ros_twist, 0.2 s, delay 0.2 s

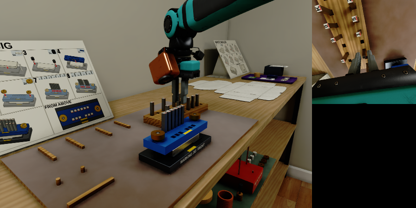R 636 -290 83, 0 0 -100, -100 1 0, 19. Camera 288 272 258, 60 -75 -28, -79 -62 -1

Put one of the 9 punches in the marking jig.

twist: {linear: {x: 0.000, y: 0.000, z: 0.000}, angular: {x: 0.00, y: 0.00, z: 0.00}}
gripper: {position: 0.019}
